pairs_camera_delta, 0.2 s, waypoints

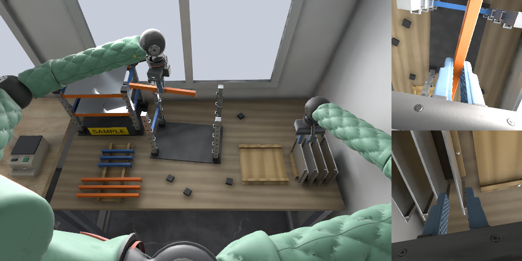R 462 42 1103, 9 59 81, -100 4 8, 24. L -136 -169 1029, 3 59 80, 20 -79 58, 11. Base. Camera 1107, -3 -59 -81

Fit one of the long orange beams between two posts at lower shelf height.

R: position x=+0 y=+0 z=-1 rotation rx=-0.4 ry=-0.4 rz=+0.0 | L: position x=+81 y=-30 z=+44 rotation rx=+0.6 ry=+0.9 rz=+1.1 grip=-11 | base forward=+0 left=+0 turn_left=+0.0
